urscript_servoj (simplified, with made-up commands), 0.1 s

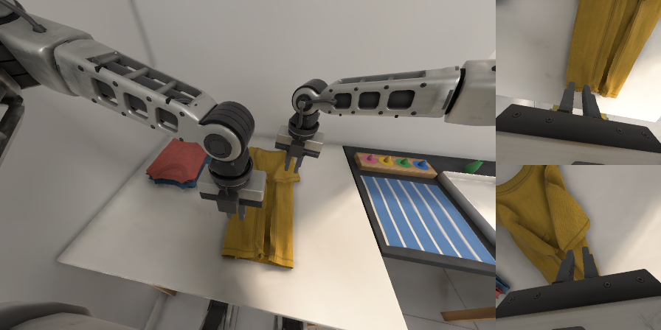R joints 103 17 -112 83 -75 74 -107, 484 -57 87, 0 0 -100, -20 -98 0, 16. L joints 111 28 -110 129 99 -71 95, 297 70 110, 0 0 -100, -2 -100 0, 16. Torso joints 302. Base. Camera 120 14 438, 70 12 -70, 17 -99 0
right: servoj([1.7922, 0.3010, -1.9579, 1.4538, -1.3119, 1.2837, -1.8630])
right: rq_move(217)
left: servoj([1.9417, 0.4877, -1.9165, 2.2462, 1.7308, -1.2388, 1.6595])
left: rq_move(219)
set_torso([0.302])
set_base([0.000, 0.000, 0.0000])

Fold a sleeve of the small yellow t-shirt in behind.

right: servoj([1.7864, 0.3210, -1.9628, 1.4357, -1.3136, 1.2846, -1.8657])
left: servoj([1.9427, 0.5509, -1.9296, 2.2219, 1.7336, -1.2584, 1.5739])
